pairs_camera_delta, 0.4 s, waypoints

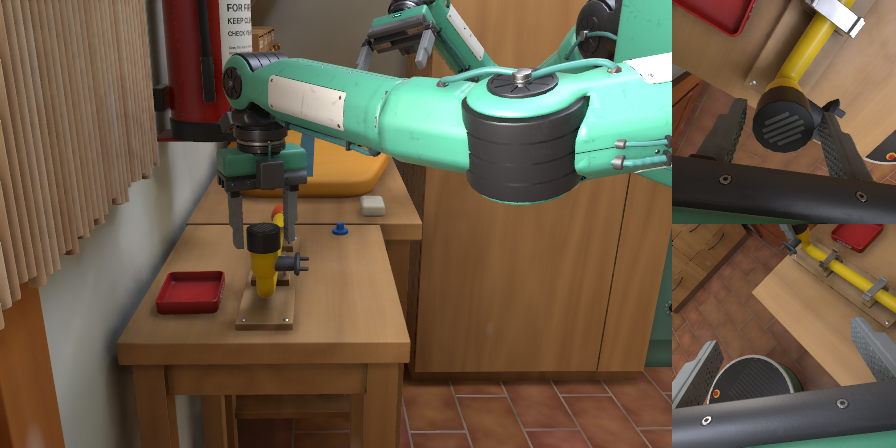R 94 -274 1087, -26 84 -48, -83 6 56, 110. L -99 15 855, -1 94 33, 91 -13 38, 62. Base. Camera 428, 1 -94 -33

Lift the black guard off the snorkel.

R: position x=+0 y=+0 z=+0 | L: position x=+0 y=+1 z=+0 rotation rx=-0.1 ry=+45.0 rz=+15.8 | base forward=+0 left=+0 turn_left=+0.0
